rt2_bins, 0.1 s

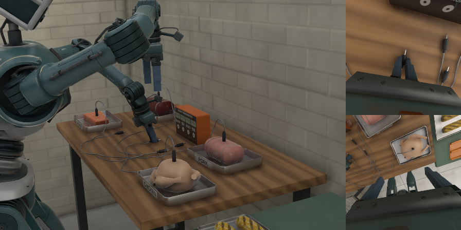R 399 -117 1164, 0 0 -100, 0 -100 0, 110. L 478 267 864, 30 4 -95, 14 -99 0, 10. Base. Camera 86 -1483 1446, 25 93 -26, 96 -28 -5

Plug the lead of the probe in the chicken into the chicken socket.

0 128 128 128 128 128 128 0 130 127 133 128 128 128 254 128 128 128
